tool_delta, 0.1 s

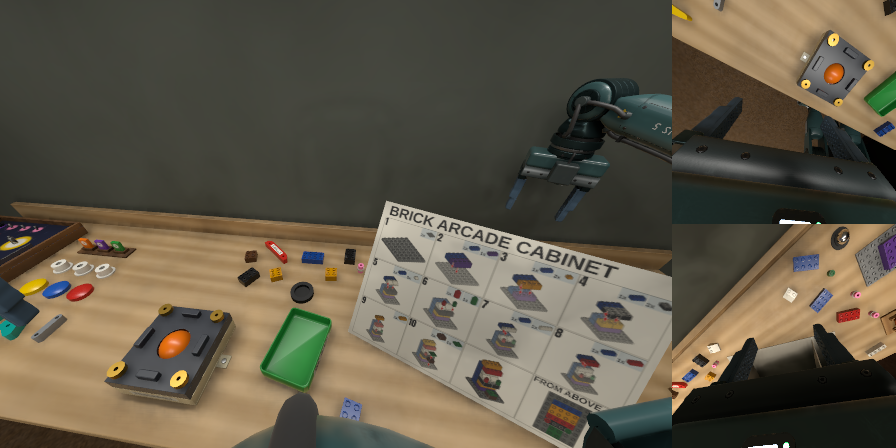R 431 267 418, 0 100 0, 84 0 -54, 79. L -435 247 147, 1 100 1, 99 -1 14, 110. Base. Camera 1350, 0 59 80, 100 0 0

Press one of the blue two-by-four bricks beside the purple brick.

R500500500500500500500 L500499500500500500500 B500528500
